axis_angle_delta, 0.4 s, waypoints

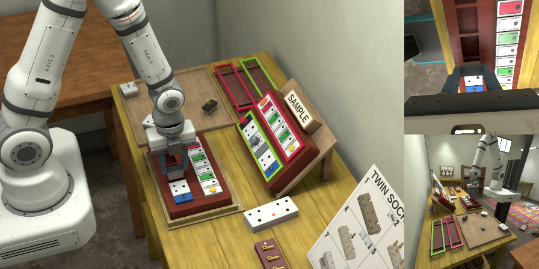R 385 27 92, 0 0 -100, 100 0 0, 42. Base. Camera 177 -1162 1225, 18 74 -65, 96 -28 -6

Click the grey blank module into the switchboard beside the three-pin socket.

position: 0.1 0.1 -1.0; rotation: 0.00 0.01 1.00 0.5; gripper: 3.2
base: 0.0 0.0 0.0
